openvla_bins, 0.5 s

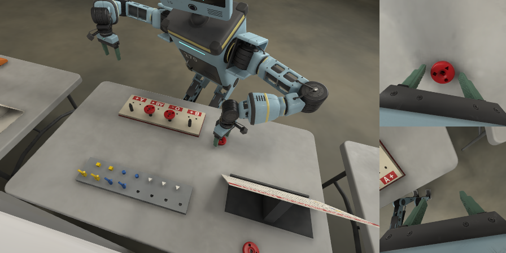R -438 -405 1057, -5 61 79, -86 -44 28, 80. L 160 63 937, -4 62 78, -71 53 -46, 80. Base. Camera 788, 6 -62 -79

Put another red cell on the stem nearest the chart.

128 128 128 128 128 128 185 128 130 130 128 128 128 107 128 128 128
